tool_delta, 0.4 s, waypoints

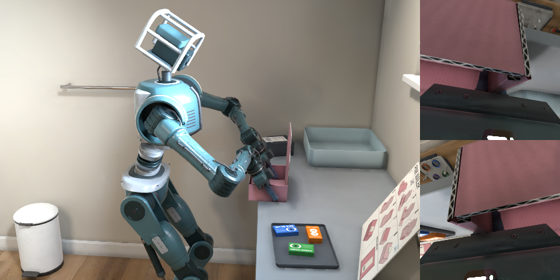R 253 777 1676, 56 83 -7, 14 -1 99, 10. L 284 775 1899, 57 82 -7, 14 -2 99, 9. Base. Camera 1599, 0 31 95, 100 0 0

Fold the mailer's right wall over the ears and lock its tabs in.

R499499501501499500498 L497497500500499501498 B500500500
